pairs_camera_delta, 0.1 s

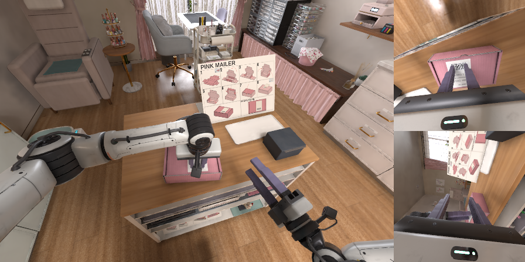R 181 119 507, -44 -65 62, 1 68 73, 60. L 2 125 593, -2 50 87, -100 5 -5, 29. Base. Head -3 48. Camera 1302, 0 -67 -74

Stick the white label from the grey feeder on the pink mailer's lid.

R: position x=+0 y=+0 z=+0 rotation rx=+0.1 ry=+0.0 rz=+0.1 | L: position x=-6 y=-25 z=-28 rotation rx=+0.2 ry=+0.1 rz=-0.1 | base forward=+0 left=+0 turn_left=+0.0
